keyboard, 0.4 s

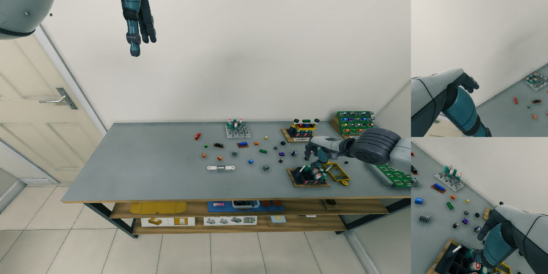R 478 538 405, 7 100 2, -3 -1 100, 12, tips 21 35 153, 23 81 155, 9 54 91. L -168 93 465, 0 100 0, 2 0 -100, 119, tips 21 14 152, 30 -130 154, 6 -130 154. Base. Camera 646, 0 70 72, 100 0 0

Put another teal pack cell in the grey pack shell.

R> a53 r15 w50 q7 z3 middle 0 1 2
